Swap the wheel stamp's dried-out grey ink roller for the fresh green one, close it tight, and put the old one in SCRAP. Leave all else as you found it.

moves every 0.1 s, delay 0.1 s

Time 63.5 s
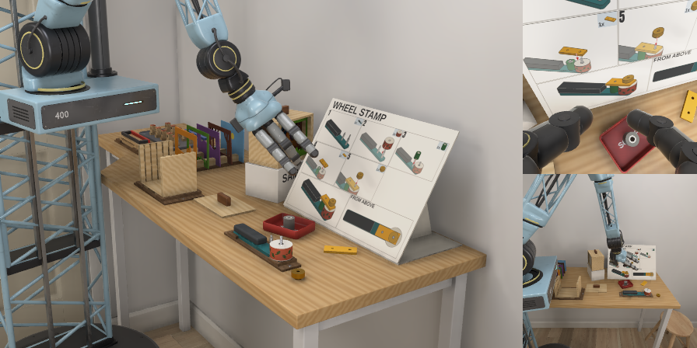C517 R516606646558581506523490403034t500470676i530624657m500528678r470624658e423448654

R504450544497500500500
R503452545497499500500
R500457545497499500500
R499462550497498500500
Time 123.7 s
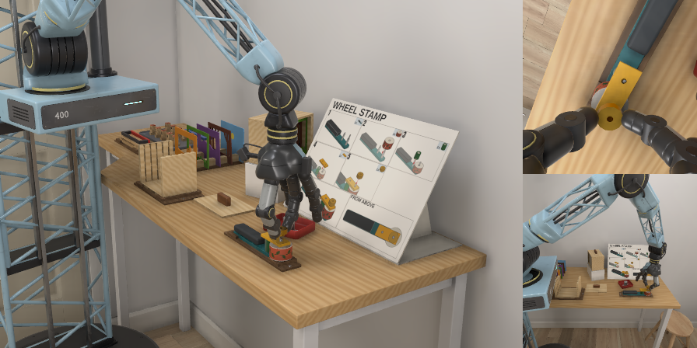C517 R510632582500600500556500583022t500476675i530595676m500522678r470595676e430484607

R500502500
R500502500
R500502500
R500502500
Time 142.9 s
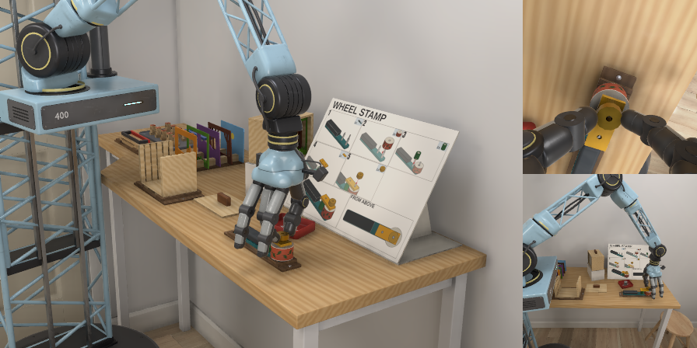C517 R510634582500600500429500430023t500475676i530595676m500521678r470595676e461483645

R500498499500481500500m500500499
R500497499500459500500t500499500m500500499
R500497500500449500500t500499500m500501500
R499496500500447500500t500497500i500502499m500502500r500502499
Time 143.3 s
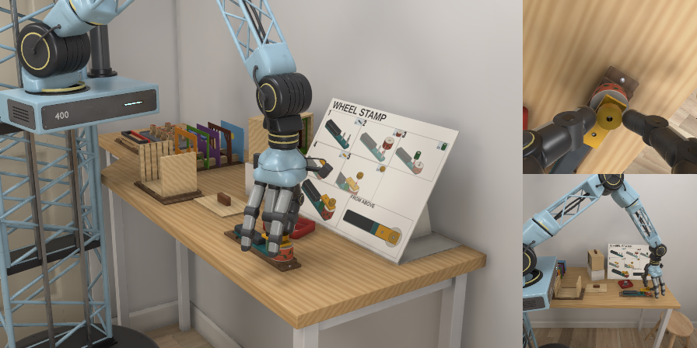C517 R510634581500600500471500404026t500474676i530595676m500523677r470595676e457481640

R499497500500448500500t500496500m500504500
R500498500501448500500t500497500i500507497r500507497
R500500500501448500500i500515492r500517491
R500500500501448500500i500516490r500520488
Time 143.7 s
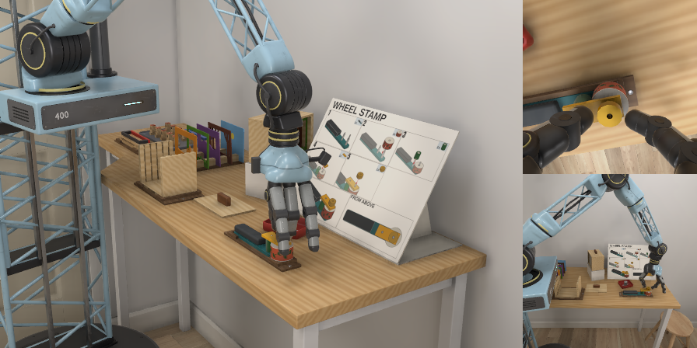C517 R510633581500600500548500412033t500470676i530603672m500527677r470602672e450479631

R499500501500449500500i500516489r500519488
R499499500500449499500i500514490m500501501r500513491
R500500500501448500500r500508494
R500501499501448500500i500506495r500504497
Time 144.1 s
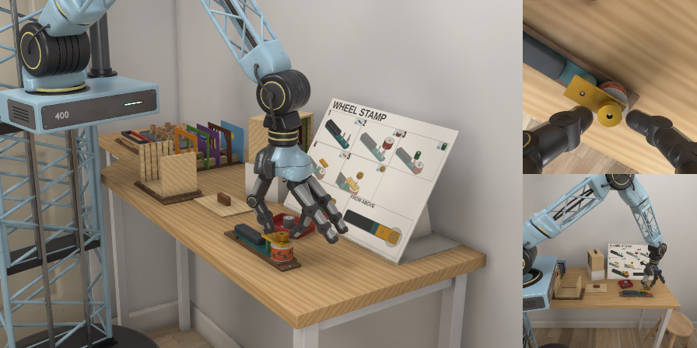C517 R510633582500600500596500473034t500470676i530622659m500528678r470623659e443480622

R500503500501449500500
R499503500500450500500i500502498
R500503500500451500500t500503500i500503497m500497500r500502498
R500502500501451500500t500505500m500494500e483509476
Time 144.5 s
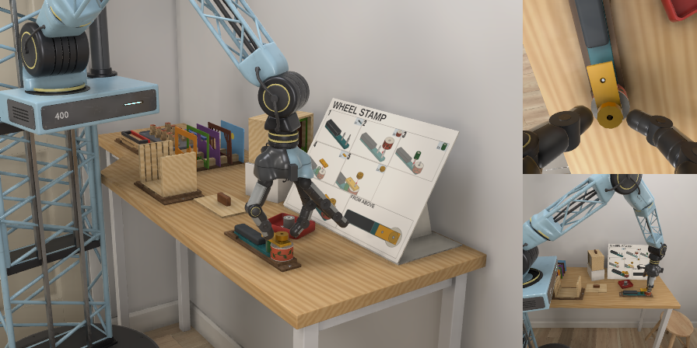C517 R510634582500600500587501548033t500471676i530622660m500527678r470623659e436482613

R500502500501453500500t500505500
R499501499500470499500t500505500m500495500
R500500500500489499500t500502499i500503497m500496498r500502498
Rt500504498i500501499m500491497r500499500
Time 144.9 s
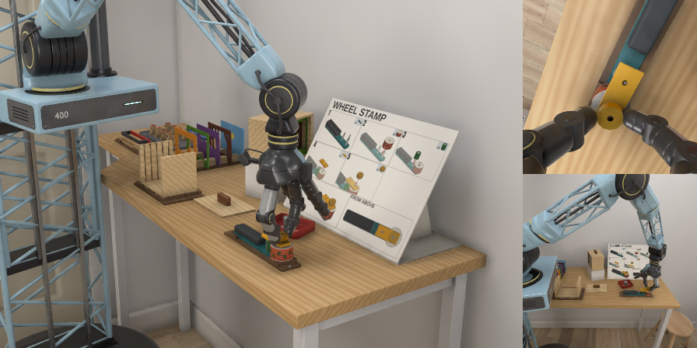C517 R510634582500600500556500583025t500475676i530621660m500523679r470622659e431485607

Rt500507497i500496503m500487495r500495504
R500500500500503500500i500493505m500489496r500492506
R500499501500520500500t500508498i500493506m500489496r500494505
R500499501500539501500i500496503r500496503
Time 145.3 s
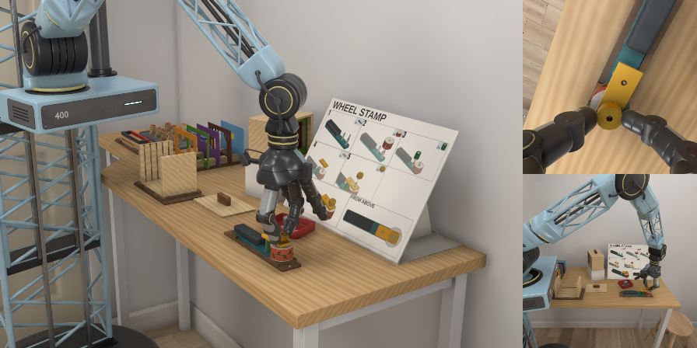C517 R510634582500600500566500575023t500475675i530611668m500521678r470611669e433484608

R500500501500548501500i500498501r500498501
R501500500499550500500t500507498
R500499500499551500500i500497502r500498501
R500499500500551500500i500495503r500496503
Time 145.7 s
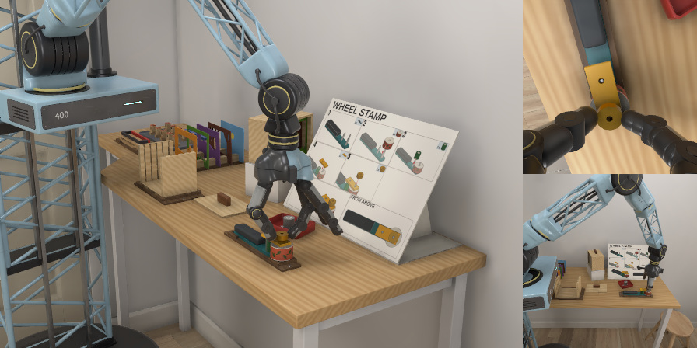C517 R510634582500600500600500509022t500476676i530608670m500521678r470608670e440481617

R501500500500551500500r500495503
R501500500499552500500
R501500500499552500500i500497501r500500499
R500500500500552500500i500497501r500499500
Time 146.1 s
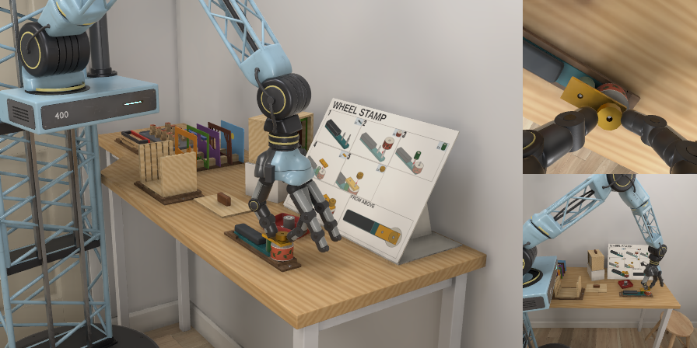C517 R511634582500600500576500436022t500476676i530603673m500521678r470603673e447480626

R500500500500552500500i500497501r500497501
R500500500500551501500i500495502r500494503
R500500500499551501500
R500500499499552500500i500495502r500495502
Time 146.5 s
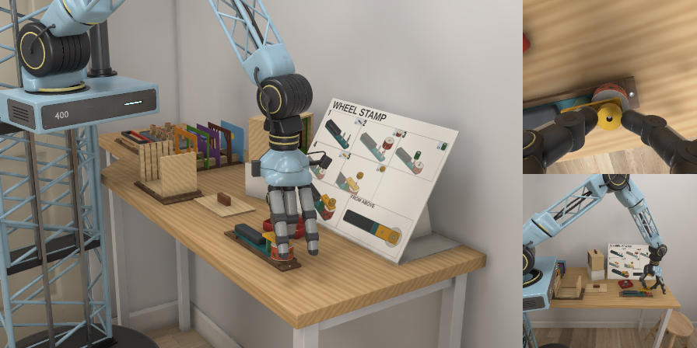C517 R510635582499600500508500400022t500475676i530598675m500521677r470599674e454481635

R500500499499552500500
R500500499499551500500m500490497r500497501
R501500500499548500500t500506498m500491498
R500500500500532500500t500503499m500496499r500501500
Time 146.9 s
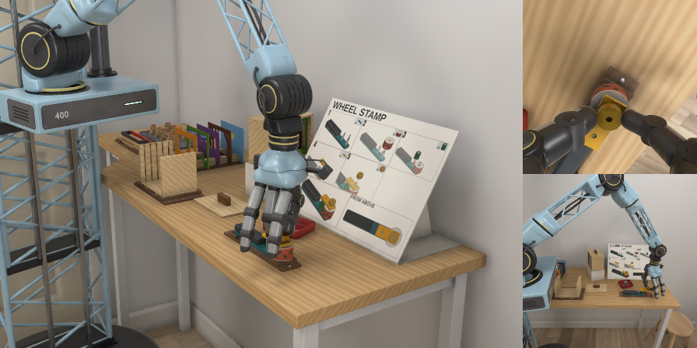C517 R510634582500600500436500423023t500475676i530595676m500522678r470595676e461483644

R500500499500510500500t500499500i500501500m500500499
R500499499500484500500m500500499
R500497500500461500500t500499500m500501500
R499496500500450500500t500499500
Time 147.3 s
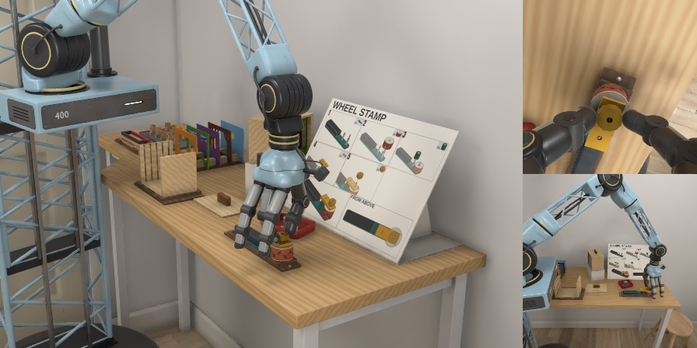C517 R511634581500600500450500413026t500474676i530596676m500523678r470597676e459482642

R499496500500448500500t500497500m500502500
R500497500501448500500i500505497m500503500r500505497
R500498500501448500500t500497500i500516491m500503500r500516491
R499500500501448500500i500519489r500518489
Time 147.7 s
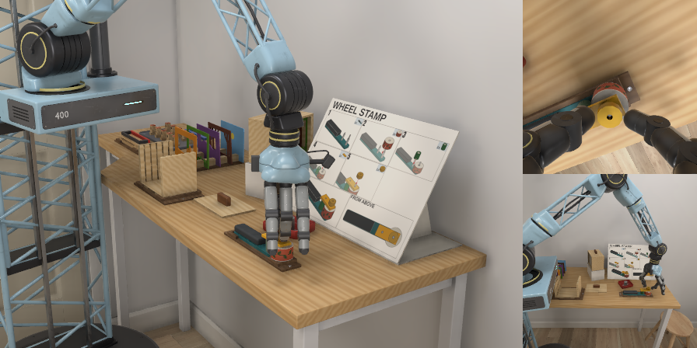C517 R511633581500600500527500404031t500472676i530602673m500526678r470602673e452480634

R499500500500448500500i500519488m500502500r500518488
R500500500500448500500i500513490r500513490
R500499500501448500500i500508493r500509493
R499500500501449500500i500505495r500506495
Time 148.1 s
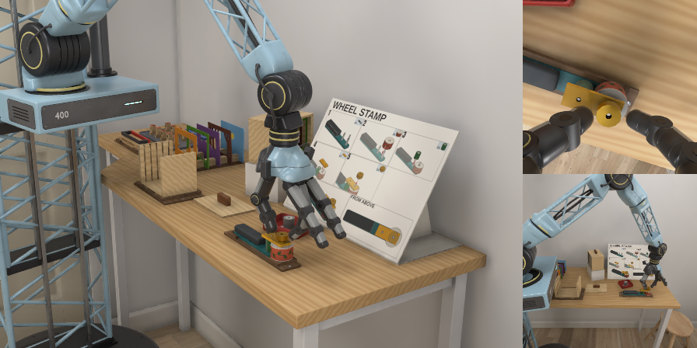C517 R511633582499600500588500453034t500471676i530621660m500528678r470621660e445479625

R499501500501449500500
R500503500501449500500
R500503500501449500500i500501499
R499503500501450500500t500502500m500499500
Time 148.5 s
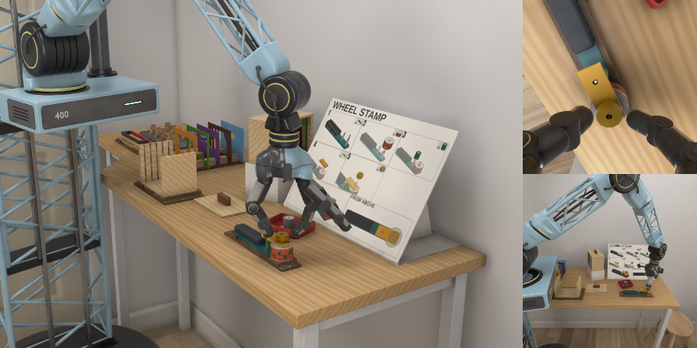C517 R510634582499600500596501529034t500471676i530624657m500528678r470624657e438482616

R499502500500451499500t500505500m500496500
R500502500500453499500
R500501500501468500500t500505500m500496500
R500500500500488500500t500504500m500496500
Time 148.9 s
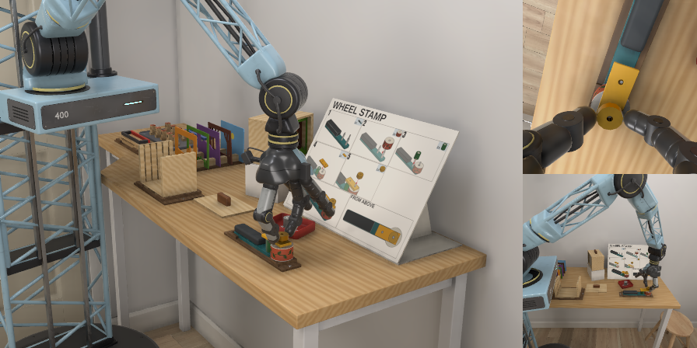C517 R510634582500600500558500581026t500475676i530624657m500524678r470624657e432485608

R501500500500498500500t500501499m500498499
Rt500504499i500498502m500494498r500497503
Rt500507497i500495505m500490496r500493506
R499500500500502500500i500493506m500489497r500493506
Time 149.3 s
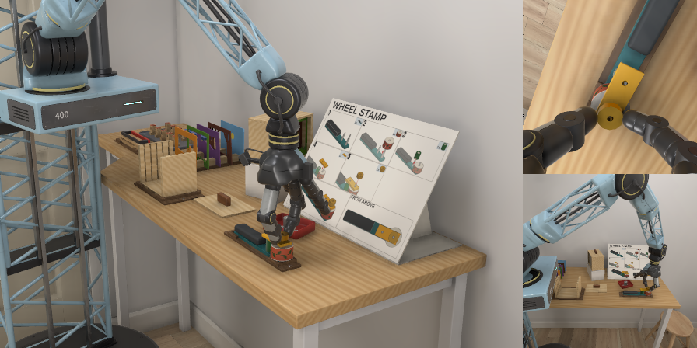C517 R510634581500600500557500582024t500476676i530623658m500523677r470622660e432485608

R500499500500518500500t500507498i500492506m500489497r500492506
R500499501500537500500i500492506r500492506
R501499501500547500500i500492506r500492506
R501500501499550500500i500492505r500492505e513494517
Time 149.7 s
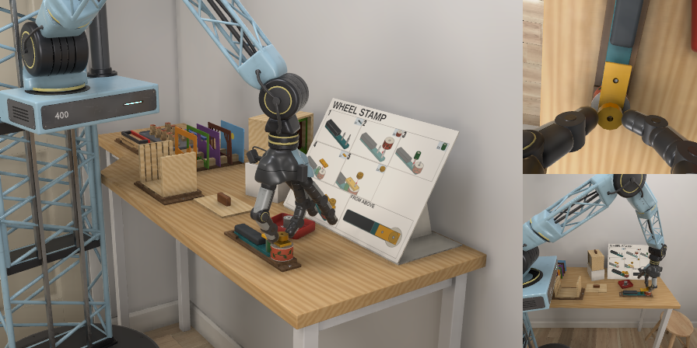C517 R510634582500600500588500548023t500476676i530613666m500522678r470612667e436483613

R500500500499550500500i500492505r500492505
R500500500500551500500i500492505r500493504
R501500501500552500500i500492505r500493504
R501500500500552500500i500492505r500494503
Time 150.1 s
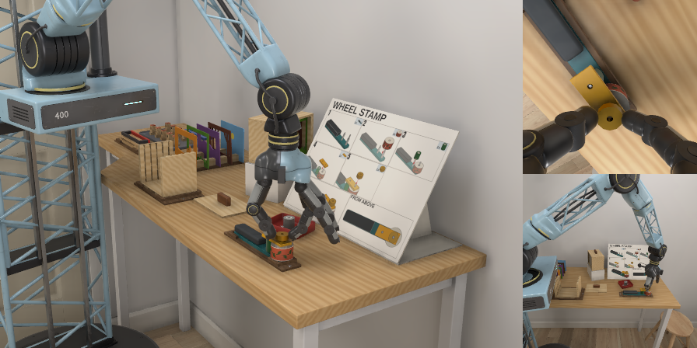C517 R511634582500600500596500472023t500476676i530603672m500522678r470603672e443481621

R500500500500551500500
R500500500499551500500t500508498i500496502r500496502
R501500500499552500500r500496502
R501500500500552500500
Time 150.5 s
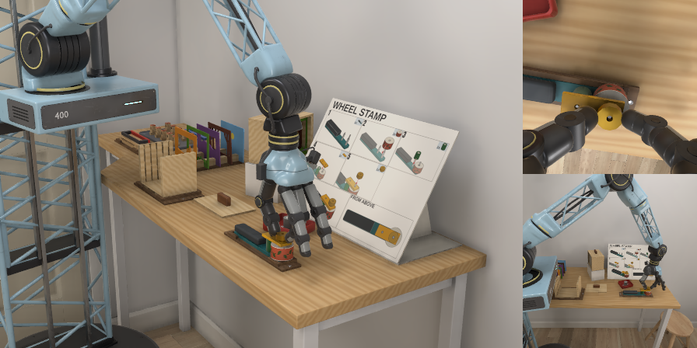C517 R511634582500600500548500412023t500476676i530597676m500522678r470598675e450480630

R500500499500552500500
R500500499500552500500i500499500r500498500
R501500500499551501500
R501501499499550501500
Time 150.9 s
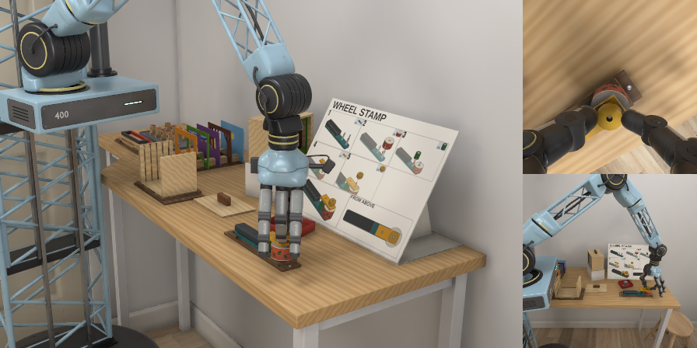C517 R511634582500600500471500404023t500476676i530596676m500522678r470595676e457481639

R501500499500549500500t500507497i500499500m500491497
R500500499500535500500t500503499m500496499
Rt500499500i500501500m500500501
R500499500499486500500i500501500m500501500
